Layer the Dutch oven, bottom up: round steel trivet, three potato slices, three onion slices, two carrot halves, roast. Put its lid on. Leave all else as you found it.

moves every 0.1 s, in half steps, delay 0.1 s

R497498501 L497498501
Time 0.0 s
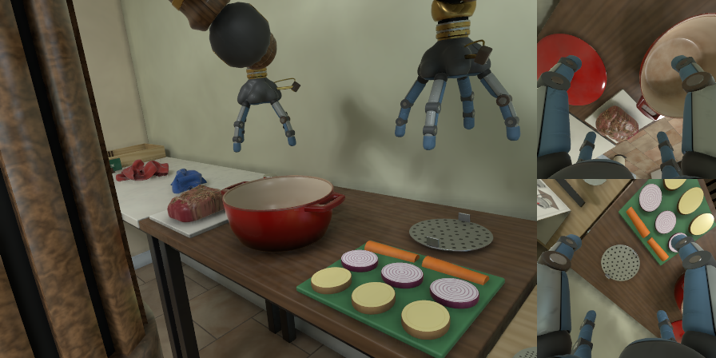C516 R591538440500600500430500571195t500390679i609500679m500609679r391500679e581476336 L494546530500600500570500429195t500610679i610500679m500390679r390500679e489482425

B500504498
B498516492
L496500500 B497530484
B496543477
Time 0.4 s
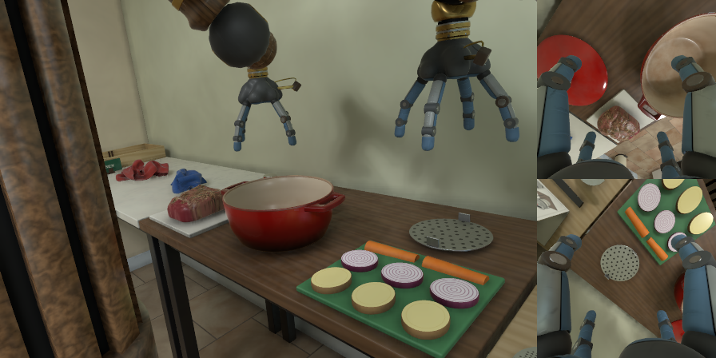C516 R590539439499600500431499572195t500390679i609500679m500609679r391500679e578476337 L494546531499600500569501428195t500610679i610500679m500390679r390500679e487482427

L487502506 B496551474
B495554472
B496552473
B496546476
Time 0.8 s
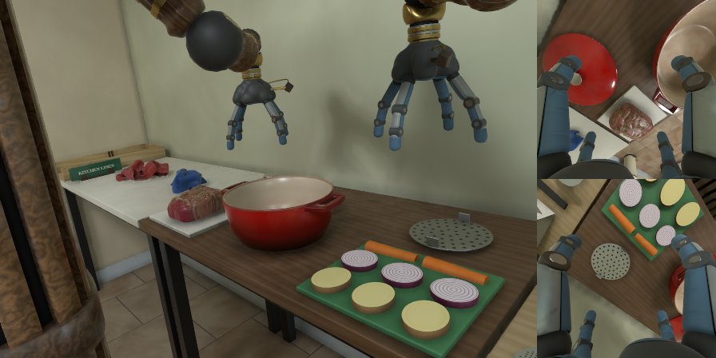C516 R577538444500600500437500578195t500390679i609500679m500609679r391500679e560476340 L489546543500600500563500422195t500610679i610500679m500390679r390500679e476482438

B497534482
B498520489
R503500490
hold
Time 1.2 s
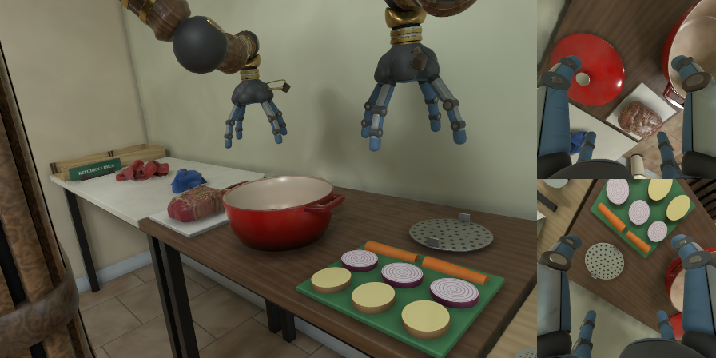C516 R571538446500600500441500581195t500390679i609500679m500609679r391500679e546476344 L488546549500600500559500419195t500610679i610500679m500390679r390500679e469482446

hold
hold
hold
hold
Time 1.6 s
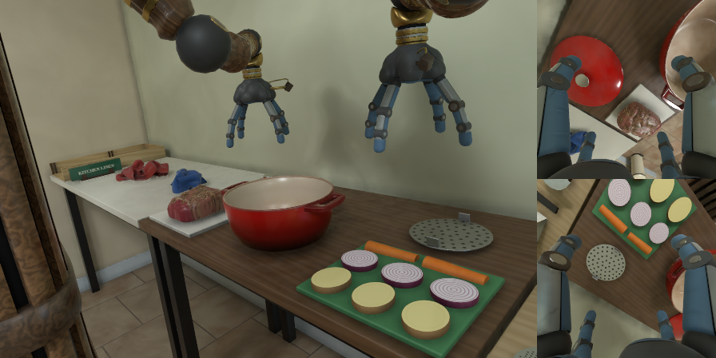C516 R573539444500600500441499581195t500390679i609500679m500609679r391500679e546476343 L490546547500600500559500419195t500610679i610500679m500390679r390500679e469482445

hold
hold
hold
hold
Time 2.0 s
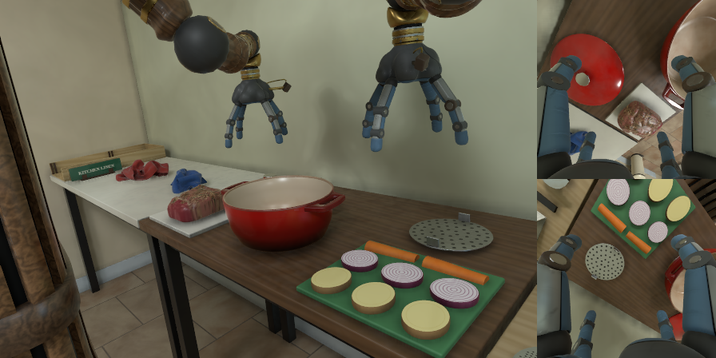C516 R572538445500600500441500580195t500390679i609500679m500609679r391500679e546476344 L488546548500600500559500420195t500610679i610500679m500390679r390500679e469482445

R506514501500514500500 L479506497500498500500
R515530507500530500500 L455518494500494500500
R520540510500538500500 L431530491500492500500
R522544511501542498500 L414536488500490500500
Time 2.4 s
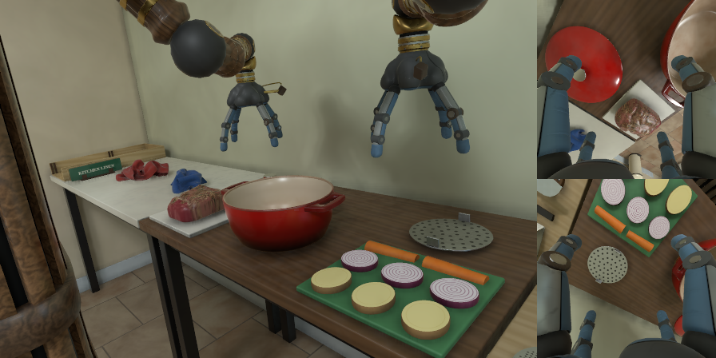C516 R575543445499600500454500589195t500390679i609500679m500609679r391500679e545477345 L483549547500600500562500421195t500610679i610500679m500390679r390500679e466484444

R524546510499544497500 L403542486498488499500
R525546508501546498500 L402544485498488499500
R525546508501546498500 L402544485500488500500
R525546508501544498500 L402542485500488500500e472518488
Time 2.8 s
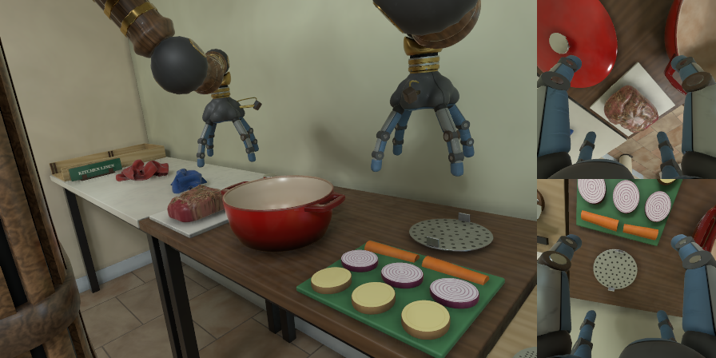C516 R581554447499600500487500599195t500390679i609500679m500609679r391500679e541481351 L461558544500600500568500427195t500610679i610500679m500390679r390500679e457491440

R527546509501544498500 L404540485499488502500
R527546509499546497500e498500534 L410538486499488502500
R525546508499546497500e500498535 L432530489499492502500
R525546508501544498500e497498536 L453520493500494500500
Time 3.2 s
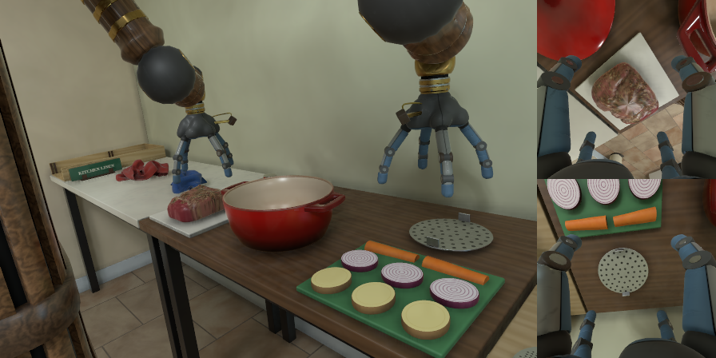C516 R587565450499600499523501597195t500390679i609500679m500609679r391500679e539483357 L441567540500600500575500434195t500610679i610500679m500390679r390500679e451495437

R525546508501544498500 L474510496
R527546509501544498500
R527546509501544498500 L498498499499500502500
R525544508501544498500
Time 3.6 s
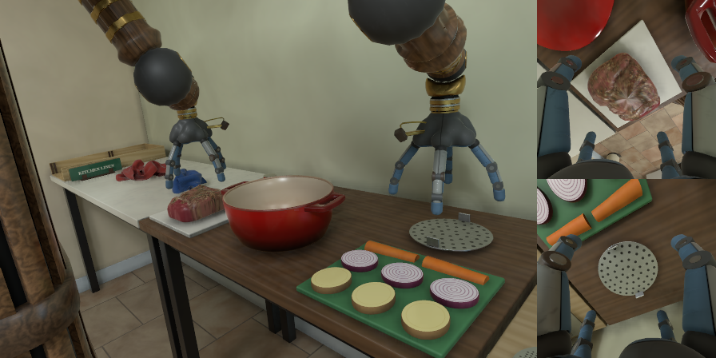C516 R594576452499600500555501584195t500390679i609500679m500609679r391500679e538482366 L437569540500600500576500435195t500610679i610500679m500390679r390500679e449495436

R522538506502538497500
R517528506500530496500
R508512502501516498500
R500500500501504498500
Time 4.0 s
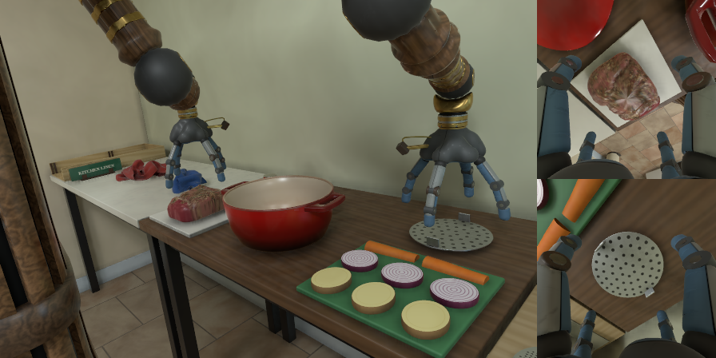C516 R599584453500600500575501566195t500390679i609500679m500609679r391500679e538480374 L437569540500600500576500435195t500610679i610500679m500390679r390500679e449495436

hold
hold
hold
hold
R496496500
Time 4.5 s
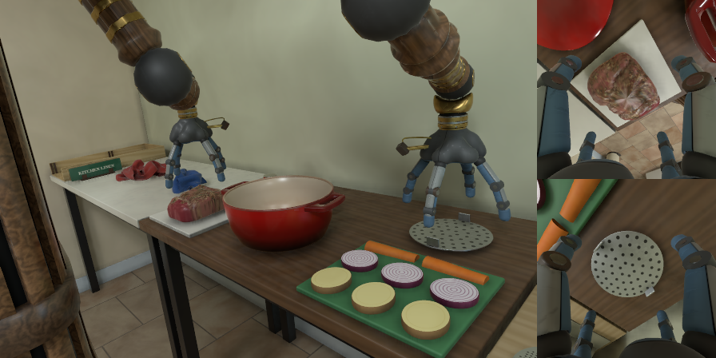C516 R599584453500600500575500566195t500390679i609500679m500609679r391500679e538480374 L437569540500600500576500435195t500610679i610500679m500390679r390500679e449495436

hold
L496498500
hold
hold
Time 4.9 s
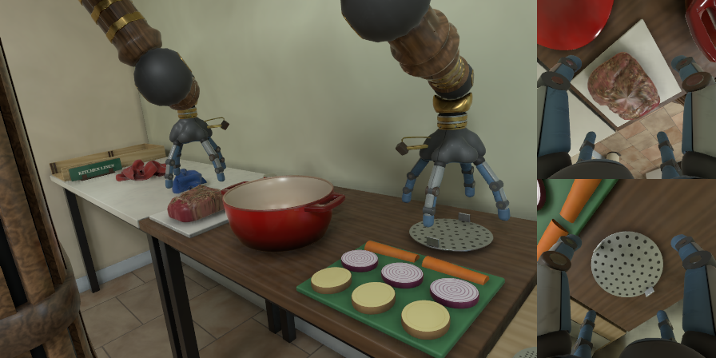C516 R598584453500600500575500566195t500390679i609500679m500609679r391500679e538481374 L437569540500600500576500435195t500610679i610500679m500390679r390500679e449496436

R498516499t500503500i498500500m500498500r502500500 L498500499
R497534501t500505500i495500500m500495500r505500500
R496544500
R497546501500500500500t500504500i496500500m500496500r504500500
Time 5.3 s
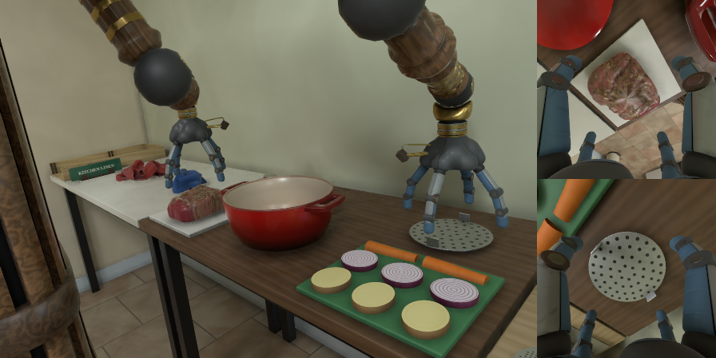C516 R598590454500600500575500566192t500394679i606500679m500606679r394500679e537480377 L437569540500600500576500435195t500610679i610500679m500390679r390500679e449496436

R496536500t500503501i495500501m500495501r505500501
R496522500t500512503i481500504m500481504r519500504
R497508498t500499500i499500500m500499500r501500500
Rt500507501i488500502m500488502r512500502
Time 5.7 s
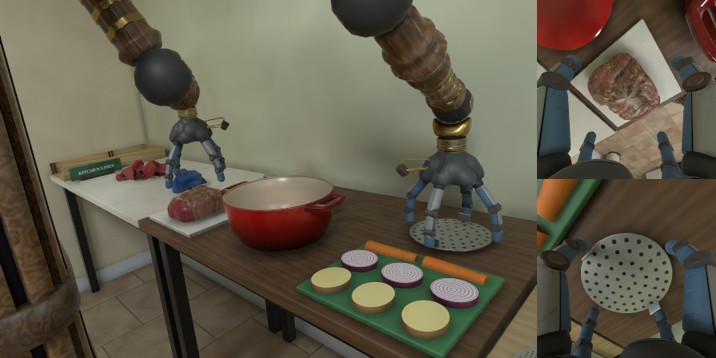C516 R598597454499600500575501566174t500402681i595500681m500595681r405500681e536478385 L437569540500600500576500435195t500610679i610500679m500390679r390500679e449496436

Rt500494498i510500497m500509497r490500497
Ri507500498r493500498
Rm500510497
Rt500505499i500500499m500500499r500500499
